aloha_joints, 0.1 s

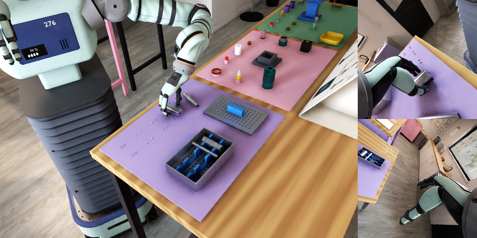R joints 136 56 -78 113 -117 108 -128, 403 -38 321, 0 0 -100, 100 0 0, 81, tips 13 -10 103, 18 89 104, 3 89 105. L joints 17 71 -6 121 117 -83 -6, 398 282 20, -1 0 -100, -41 91 0, 39, tips 13 -14 104, 18 -65 106, 4 -65 105. Torso joints 230. Base. Camera 1023 58 571, -69 27 -67, 43 90 -8
[0.301, 1.240, -0.100, 2.109, 2.044, -1.447, -0.112, 0.48, 0.013, -0.014, 0.104, 0.018, -0.065, 0.106, 0.004, -0.065, 0.105, 2.382, 0.984, -1.366, 1.976, -2.036, 1.890, -2.227, 1.00, 0.013, -0.010, 0.103, 0.018, 0.089, 0.104, 0.003, 0.089, 0.105, 0.230, 0.000, 0.000, 0.000]

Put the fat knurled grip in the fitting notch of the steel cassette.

[0.297, 1.233, -0.106, 2.106, 2.033, -1.443, -0.118, 0.48, 0.013, -0.014, 0.104, 0.018, -0.065, 0.106, 0.003, -0.065, 0.105, 2.381, 0.984, -1.366, 1.976, -2.036, 1.890, -2.227, 1.00, 0.013, -0.010, 0.103, 0.018, 0.089, 0.104, 0.003, 0.089, 0.105, 0.230, 0.000, 0.000, 0.000]
